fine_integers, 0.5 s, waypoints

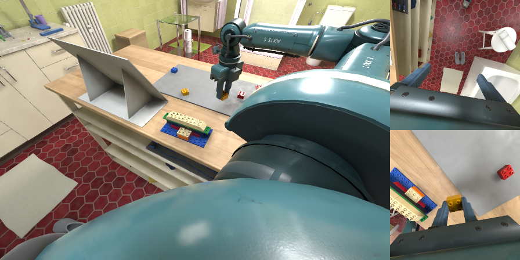R 325 -493 113, 0 0 -100, -18 -98 0, 31. L 611 239 317, 0 0 -100, -25 97 0, 110. Base. Head -48 49. Camera 81 -58 462, 44 -48 -76, -74 -67 0
32539,-49348,11312,31269,-2854,24,3056,61052,23862,31734,-4031,31118,13,11000,0,0,0,-8381,8616

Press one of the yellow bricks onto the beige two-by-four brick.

34931,-37471,11952,31365,2480,-21,16,61068,23851,31729,-4031,31119,9,11000,63,73,-10,-8373,8614
